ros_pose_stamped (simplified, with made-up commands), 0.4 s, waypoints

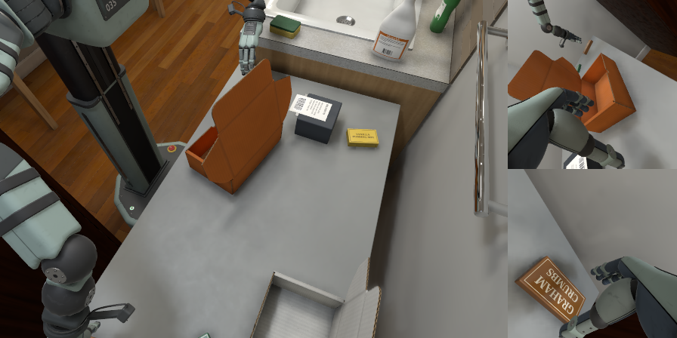R 374 -656 89, -16 6 -98, 5 -100 -7, 81, tips 12 -8 104, 18 85 106, 3 87 105, -10 87 102. L 386 157 154, 17 -12 -98, -10 99 -14, 78, tips 12 6 105, 18 -84 105, 3 -85 105, -10 -85 102. Base. Camera 684 -556 773, -20 50 -84, 93 37 0
right_pose: {position: {x: 0.3745, y: -0.6559, z: 0.0893}, orientation: {x: -0.996, y: -0.026, z: 0.082, w: 0.032}}
right_gripper: {position: 0.0806}
right_thumb: {thumb_x: 0.0125, thumb_y: -0.0080, thumb_z: 0.1038}
right_index: {index_x: 0.0177, index_y: 0.0851, index_z: 0.1056}
right_middle: {middle_x: 0.0032, middle_y: 0.0866, middle_z: 0.1053}
right_ring: {ring_x: -0.0102, ring_y: 0.0872, ring_z: 0.1022}
left_pose: {position: {x: 0.3859, y: 0.1570, z: 0.1543}, orientation: {x: -0.054, y: 0.993, z: -0.066, w: 0.082}}
left_gripper: {position: 0.0779}
left_thumb: {thumb_x: 0.0123, thumb_y: 0.0060, thumb_z: 0.1045}
left_index: {index_x: 0.0175, index_y: -0.0843, index_z: 0.1052}
left_middle: {middle_x: 0.0032, middle_y: -0.0846, middle_z: 0.1051}
left_ring: {ring_x: -0.0104, ring_y: -0.0853, ring_z: 0.1022}
base: {forward: 0.0000, left: 0.0000, turn_left: 0.000}

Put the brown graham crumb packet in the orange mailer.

right_pose: {position: {x: 0.3799, y: -0.6566, z: 0.0507}, orientation: {x: -0.996, y: -0.026, z: 0.082, w: 0.032}}
right_thumb: {thumb_x: 0.0125, thumb_y: -0.0081, thumb_z: 0.1046}
right_index: {index_x: 0.0177, index_y: 0.0870, index_z: 0.1055}
right_middle: {middle_x: 0.0032, middle_y: 0.0868, middle_z: 0.1053}
right_ring: {ring_x: -0.0101, ring_y: 0.0866, ring_z: 0.1020}
left_pose: {position: {x: 0.3861, y: 0.1569, z: 0.1537}, orientation: {x: -0.052, y: 0.993, z: -0.068, w: 0.084}}
left_gripper: {position: 0.0780}
left_thumb: {thumb_x: 0.0123, thumb_y: 0.0063, thumb_z: 0.1048}
left_index: {index_x: 0.0173, index_y: -0.0849, index_z: 0.1055}
left_middle: {middle_x: 0.0029, middle_y: -0.0844, middle_z: 0.1055}
left_ring: {ring_x: -0.0104, ring_y: -0.0855, ring_z: 0.1021}
base: {forward: 0.0003, left: -0.0005, turn_left: 0.001}
